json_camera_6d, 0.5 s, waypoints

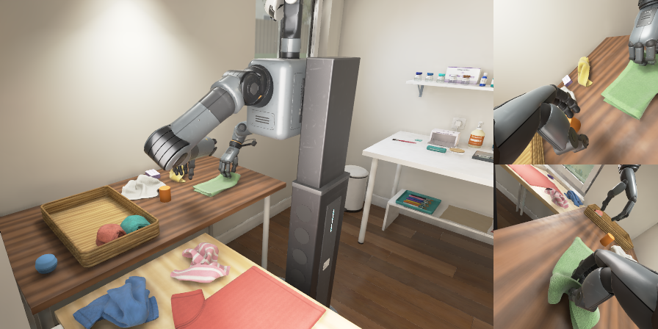R -80 50 1541, 0 93 37, -61 30 -73, 8, tips 18 38 121, 25 62 123, 6 63 123, -14 59 121. L -249 38 1283, -3 93 36, 59 31 -75, 44, tips 17 -17 124, 26 -77 125, 6 -77 125, -15 -77 121. Base. Camera 1378, 2 -93 -36
{"right": {"position": [-0.080, 0.050, 1.541], "rotation": [0.790, 0.224, -0.571, -0.613, 0.295, -0.733], "gripper": 0.008, "thumb": [0.018, 0.038, 0.121], "index": [0.025, 0.062, 0.123], "middle": [0.006, 0.063, 0.123], "ring": [-0.014, 0.059, 0.121]}, "left": {"position": [-0.249, 0.038, 1.283], "rotation": [0.809, -0.193, 0.555, 0.587, 0.307, -0.749], "gripper": 0.044, "thumb": [0.017, -0.017, 0.124], "index": [0.026, -0.077, 0.125], "middle": [0.006, -0.077, 0.125], "ring": [-0.015, -0.077, 0.121]}, "base": [0.000, 0.000, 0.000]}

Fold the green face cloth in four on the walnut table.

{"right": {"position": [-0.087, 0.033, 1.525], "rotation": [0.789, 0.221, -0.573, -0.613, 0.336, -0.715], "gripper": 0.000, "thumb": [0.019, 0.044, 0.119], "index": [0.025, 0.055, 0.122], "middle": [0.006, 0.062, 0.123], "ring": [-0.014, 0.058, 0.121]}, "left": {"position": [-0.249, 0.039, 1.284], "rotation": [0.812, -0.191, 0.552, 0.584, 0.308, -0.751], "gripper": 0.044, "thumb": [0.017, -0.016, 0.124], "index": [0.026, -0.077, 0.125], "middle": [0.006, -0.077, 0.125], "ring": [-0.015, -0.078, 0.121]}, "base": [0.000, 0.000, -0.001]}
